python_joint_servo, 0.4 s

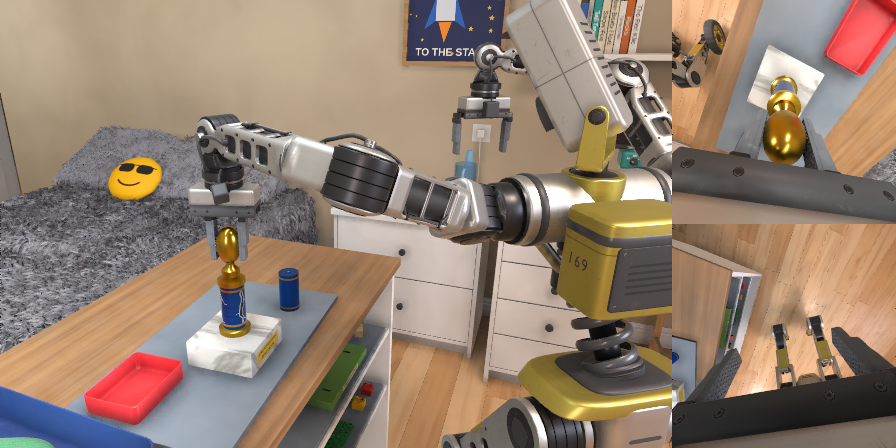R joints 131 4 -99 72 -49 98 -113, 402 29 326, 0 0 -100, 0 -100 0, 110. L joints 56 131 -58 91 112 -94 -51, 136 632 218, 0 0 -100, 30 96 0, 40. Torso joints 315. Base. Camera -721 622 568, 92 -20 -34, -21 -98 0
right.servo_j([2.291, 0.076, -1.735, 1.252, -0.859, 1.707, -1.977])
right.gripper.move(0.110)
left.servo_j([0.974, 2.285, -1.018, 1.581, 1.952, -1.635, -0.884])
left.gripper.move(0.040)
torso.move(0.315)
base.move(0.000, 0.000, 0.000)

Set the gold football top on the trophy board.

right.servo_j([2.290, 0.076, -1.735, 1.254, -0.859, 1.706, -1.975])
left.servo_j([0.861, 2.330, -1.028, 1.575, 2.042, -1.555, -0.063])
left.gripper.move(0.030)
